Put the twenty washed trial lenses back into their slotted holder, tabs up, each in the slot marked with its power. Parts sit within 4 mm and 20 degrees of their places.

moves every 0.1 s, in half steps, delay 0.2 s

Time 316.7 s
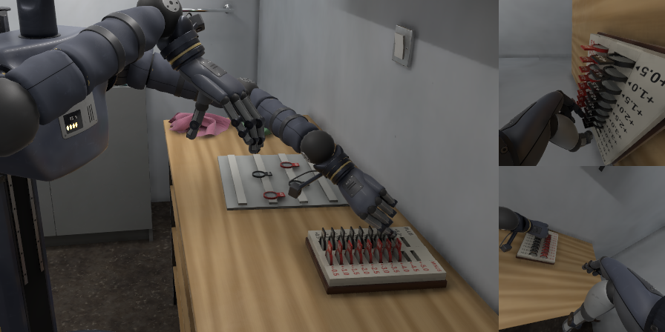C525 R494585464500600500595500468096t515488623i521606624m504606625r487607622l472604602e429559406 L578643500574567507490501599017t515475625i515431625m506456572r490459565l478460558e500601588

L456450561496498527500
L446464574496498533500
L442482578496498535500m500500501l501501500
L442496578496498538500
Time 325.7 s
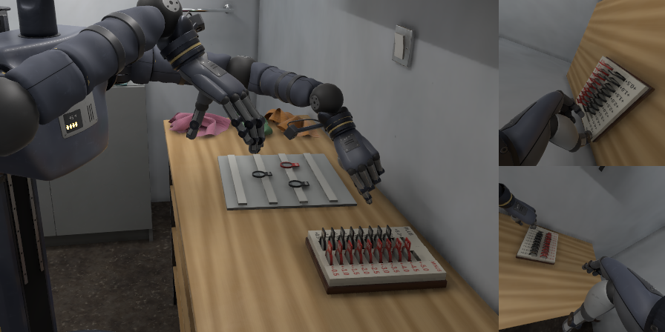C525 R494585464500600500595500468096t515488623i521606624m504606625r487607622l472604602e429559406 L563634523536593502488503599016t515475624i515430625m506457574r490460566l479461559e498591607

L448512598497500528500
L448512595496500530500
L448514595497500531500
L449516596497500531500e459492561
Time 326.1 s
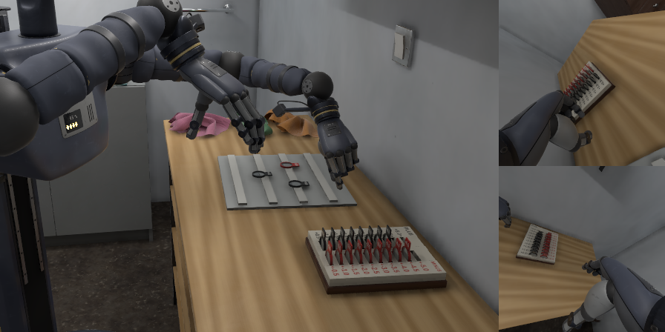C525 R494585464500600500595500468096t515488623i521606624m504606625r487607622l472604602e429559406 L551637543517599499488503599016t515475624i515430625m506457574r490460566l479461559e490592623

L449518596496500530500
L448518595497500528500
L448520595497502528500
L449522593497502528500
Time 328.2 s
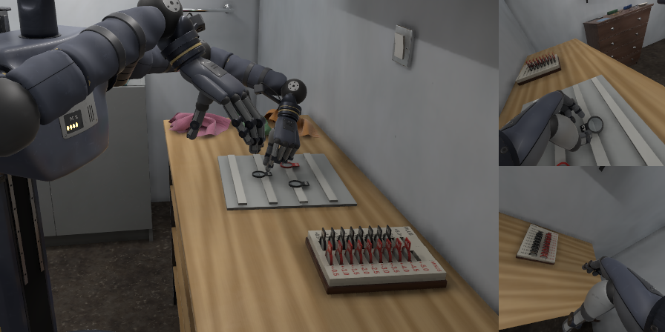C525 R495585464500600500595500468096t515488623i521606624m504606625r487607622l472604602e429559406 L515652594463593493486502599012t515472624i515433625m506457574r490460566l479461559e462588651

L473526496t500497499i500504499
L493522499t500499500i500502500
L506512500t500497499i500503499
L510504501t500501500i500500501
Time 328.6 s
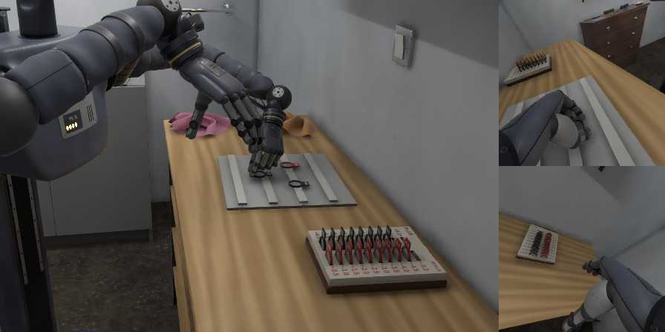C525 R494585464500600500595500468096t515488623i521606624m504606625r487607622l472604602e429559406 L508657593463593493487502599006t515468624i516438625m506457574r490460566l479461559e459587653

L513498501t500498499i500503499
L510498501t500502500i500499500
L506492500t500497500i500503499m500500499r500500499l500500499
L503484500t500497500i500503500m500500498r500500498
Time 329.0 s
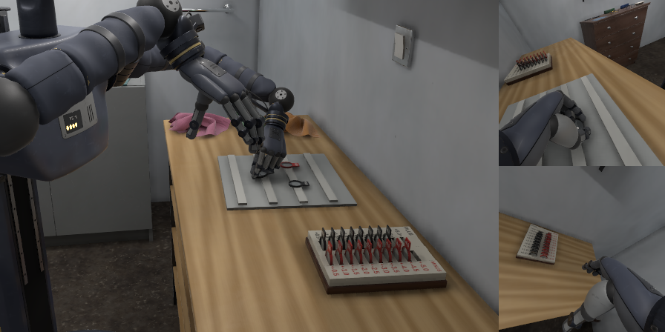C525 R494585464500600500595500468096t515488623i521606624m504606625r487607622l472604602e429559406 L510657593463593493487502599005t515468623i516439625m506457574r490460566l479461559e461588652

L517474503500496500500t500499500i500501500r500500499
L535470507500492500500t500506501i500494501m500500501
L555478510500492500500t499510501i499490501r500500502l501500501e528504483
L564490510500494500500
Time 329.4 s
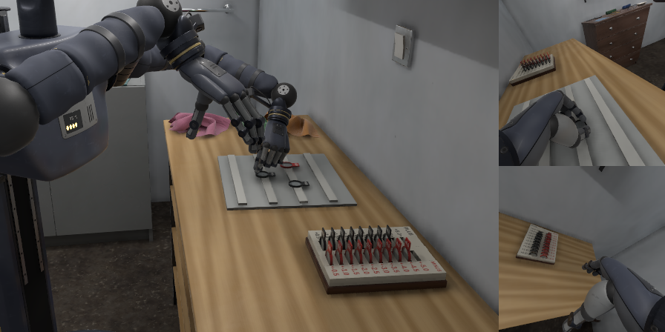C525 R494585464500600500595500468096t515488623i521606624m504606625r487607622l472604602e429559406 L515652594464593492483502599006t515469624i516438625m506457573r490460565l478461559e461588651

L544498504500496500500t500505500i499495500r500500501
L516500501
hold
hold
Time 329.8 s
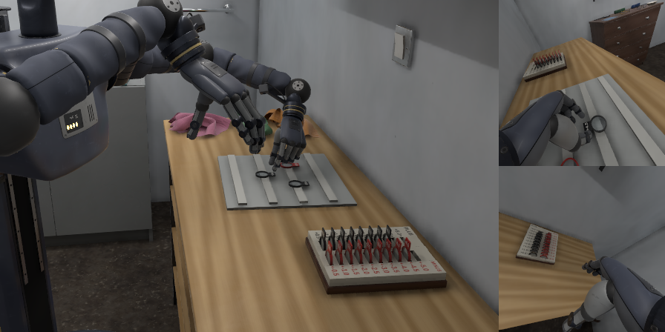C525 R495585464500600500595500468096t515488623i521606624m504606625r487607622l472604602e429559406 L523651595463593491481502598016t515475624i515431626m506457574r490460566l479461560e467589648

hold
hold
L500522497500508503500
L499538493500516503500
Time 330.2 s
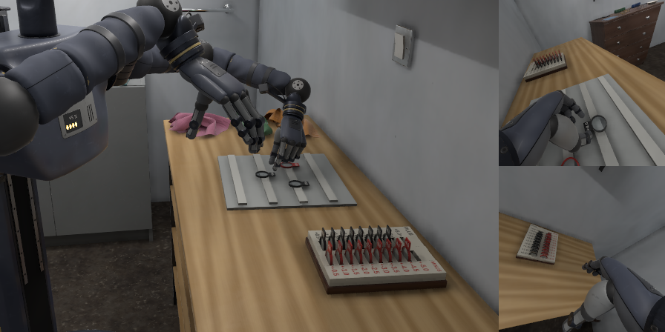C525 R494585464500600500595500468096t515488623i521606624m504606625r487607622l472604602e429559406 L523651595464593491481502598016t515475624i515431625m506457574r490460566l479461560e467589648

L499534493500514503500
L500520497t500496500i500505500
L500508500500500497500t500495500
Lt500495500i500506500
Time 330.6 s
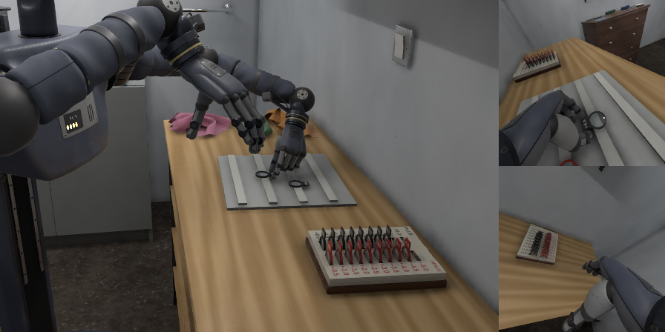C525 R494585464500600500595500468096t515488623i521606624m504606625r487607622l472604602e429559406 L523658595462592494489502599014t516474624i515433626m506457574r490460566l479461560e470593644

L499502499500500497500t499495500
Lt500497499i501505499
L500502500t500493498i501508498m500500497r500500497l500500498
L500500500i501507498l501500497
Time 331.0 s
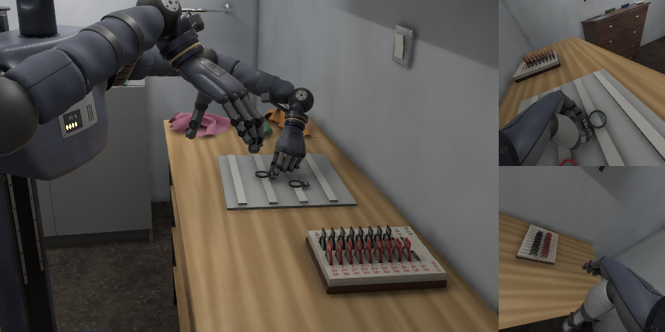C525 R494585464500600500595500468096t515488623i521606624m504606625r487607622l472604602e429559406 L523658595463593494489502599009t516471624i515437626m506457574r490460566l479461560e470593645

L501494499t500492498i501507498m500500497r500500497
L504484493499500499500t500494499i501506499m500500497r500500497l501499497
L513470482500500494500t500496499i501504499m500500497r500500497
L523458466501500490500i500504499m500500497r500499498l500499498
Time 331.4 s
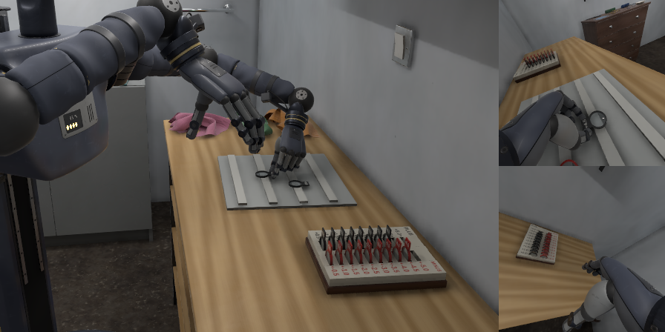C525 R494585464500600500595500468096t515488623i521606624m504606625r487607622l472604602e429559406 L524656594464593494489503599009t516471624i516438626m506456570r490460562l479461556e470592645

L535450448501500484500
L545446432501498482500t500495499
L550450425503498480500
L552454422501498479500e538492468
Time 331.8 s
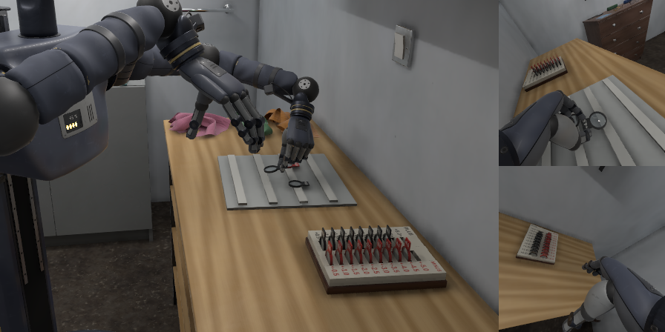C525 R494585464500600500595500468096t515488623i521606624m504606625r487607622l472604602e429559406 L531646584473596495489502599009t516471624i515438626m506456567r490459560l479460554e473591642

L552456422501500479500
L552458422503500477500
L554464421503498477500
L555466419501498476500
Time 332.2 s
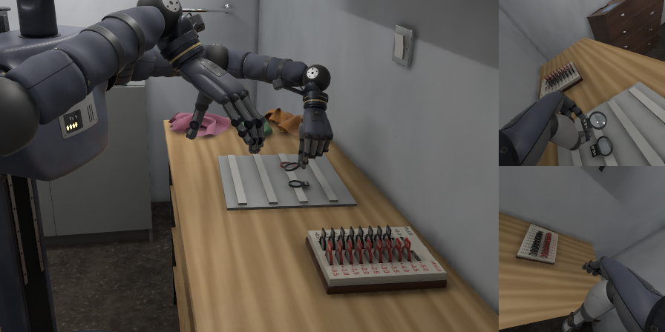C525 R494585464500600500595500468096t515488623i521606624m504606625r487607622l472604602e429559406 L543637567489599497489502599009t515471624i515438626m506456567r490459560l479460554e482590634

L554468418501500476500
L554470418503500477500
L557472418503498477500e540484438
L555476417501498476500t501494499i501505499
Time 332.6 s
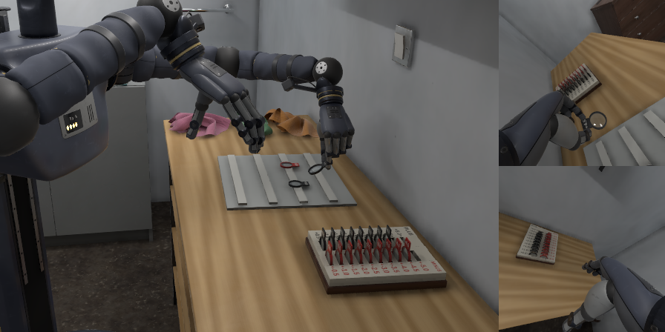C525 R494585464500600500595500468096t515488623i521606624m504606625r487607622l472604602e429559406 L557630547507600499489502599009t515471624i515438626m506456567r490459560l479460554e491589622

L555478417501500476500i501506498r500499499
L555482417501500476500t501492498i501507498m500499499r500499498l500499499
L555488417503498475500i501508498m500499498
L557494415503498475500i501507498r500499498l500499499
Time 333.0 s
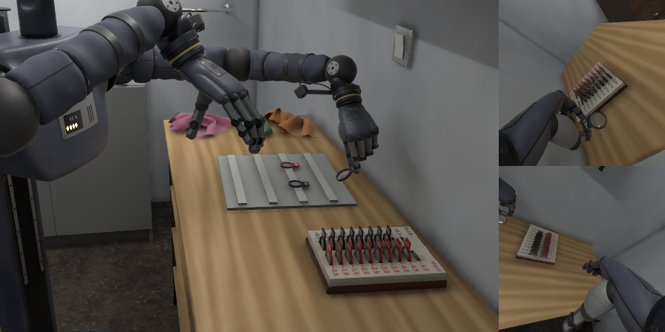C525 R494585464500600500595500468096t515488623i521606624m504606625r487607622l472604602e429559406 L570625529524597500488503599009t516471624i515438625m506456567r490458559l479459554e499587607

L558500417503500475500m500500498l500500499
L558510417503500475500l500500499e516496405
L555526419503498477500e507504402
L550540428501498479500e501514405
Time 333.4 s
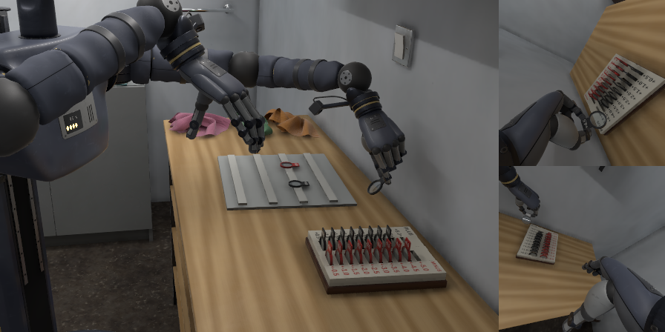C525 R494585464500600500595500468096t515488623i521606624m504606625r487607622l472604602e429559406 L582625514539592502488502599009t516470624i515438625m506455565r490458558l478459553e503586588

L535554448501500484500
L523554469503500489500
L511544489
L504528499t501494499i501506499
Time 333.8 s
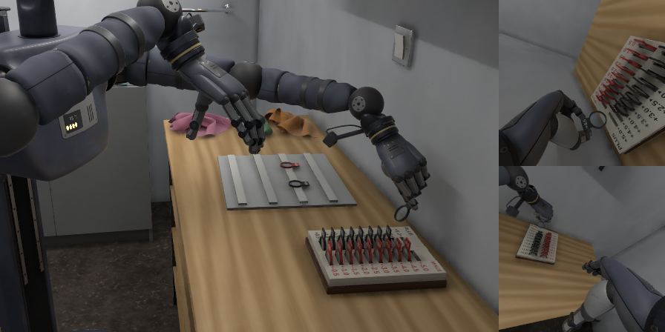C525 R494585464500600500595500468096t515488623i521606624m504606625r487607622l472604602e429559406 L590635502549587504488502599009t516470624i515438625m507456565r490458558l478459552e502589570

L499514501499500499500t500496499i500505499m500500501r500500501l501500501
Lt500495499m500500502
Lr500501502l500501502
L500500500m500500502
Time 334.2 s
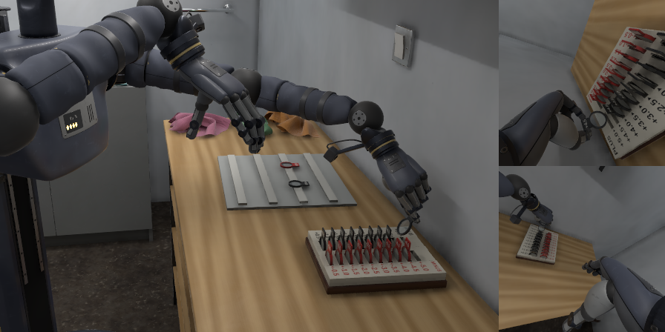C525 R494585464500600500595500468096t515488623i521606624m504606625r487607622l472604602e429559406 L591638501550586504488502599009t516471624i515437626m507456565r490458558l479459553e502592570

hold
hold
L499518499
L497536497
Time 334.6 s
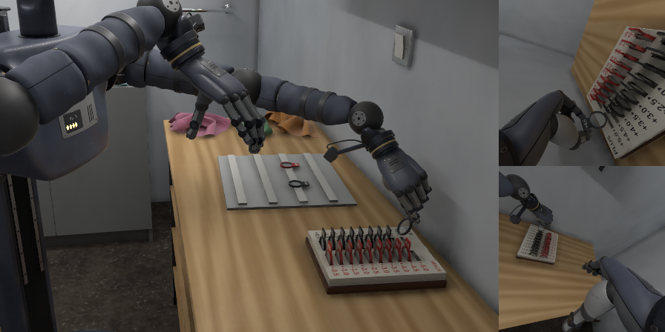C525 R494585464500600500595500468096t515488623i521606624m504606625r487607622l472604602e429559406 L591638501550586504488502599009t516471624i515437626m507456567r490459560l478460554e502592569

L497534497
L497518500500502500500
L494506500
L492502500
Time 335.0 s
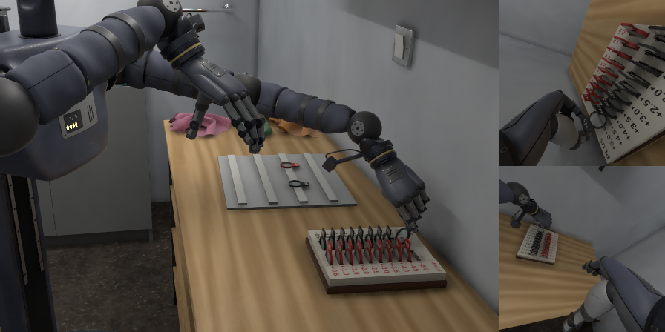C525 R494585464500600500595500468096t515488623i521606624m504606625r487607622l472604602e429559406 L590645501550587504489502599009t516471624i515437626m507456567r490459560l478460554e501595568

L489498500
L484498499
L482498499
L482500499t501496499i501504499m500500501
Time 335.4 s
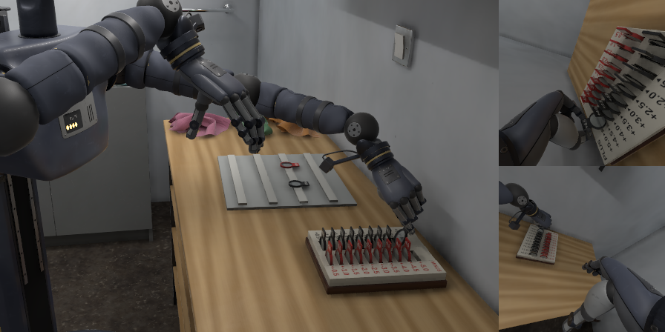C525 R494585464500600500595500468096t515488623i521606624m504606625r487607622l472604602e429559406 L588644501550586504489502599009t516471624i515437626m507456567r490459560l478460554e502595572

L482506499t500499500i500501500m500500501
L483510497t500501500i500499500m500500499
L490506499t500502500i500498500m500500499
Lt500503500i500497500
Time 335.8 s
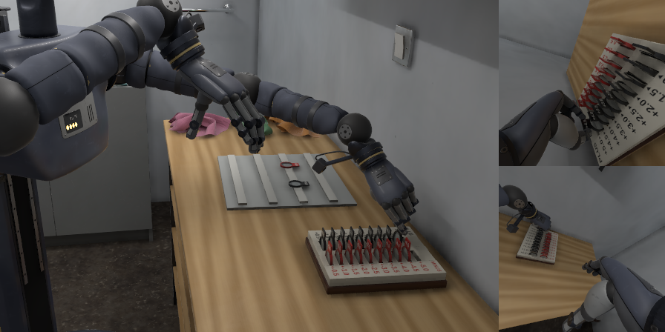C525 R494585464500600500595500468096t515488623i521606624m504606625r487607622l472604602e429559406 L583646500550587504489502599011t516472624i515436626m507456567r490459560l478460554e502596576

Lt500504500i499496500
Li500495500m500501503r500500502l500500502
Lt500501500m500502504r500500503
Lm500501504r499500503
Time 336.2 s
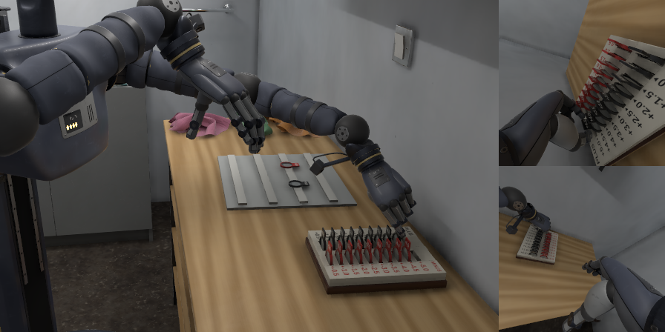C525 R494585464500600500595500468096t515488623i521606624m504606625r487607622l472604602e429559406 L583646500550587504489502599017t515476624i515431626m507457569r490459561l478460556e502596577

L499496501i500500499r500500502l500500502
L497482506m500500502r500500502e506486508
L496468516500500503500m500500502r500500502e504478521
L486456542499500507500l501500501e504478552
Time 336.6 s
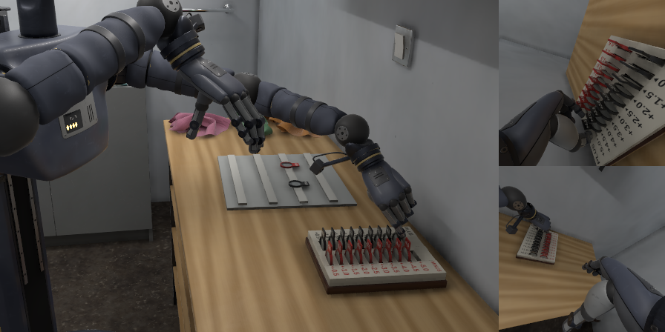C525 R494585464500600500595500468096t515488623i521606624m504606625r487607622l472604602e429559406 L583643501550587504489502599016t515475624i515431625m507457572r490459564l478460558e502595578

L473456572499500510500m499499502r500501501e501480583
L467464592499498513500r500501501l501500501e493480600
L465478598499498516500l500501501
L465490600497500517500
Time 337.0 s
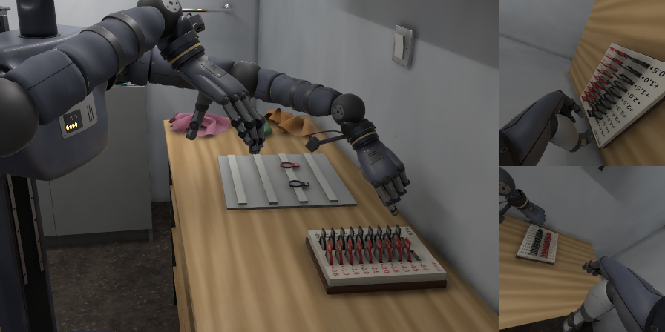C525 R494585464500600500595500468096t515488623i521606624m504606625r487607622l472604602e429559406 L577635517543590503488502599017t515475624i515431625m506457574r490460566l479460559e502590593

L465496600497500517500
L465502600499500518500
L463504599499500516500
L463506599499500516500
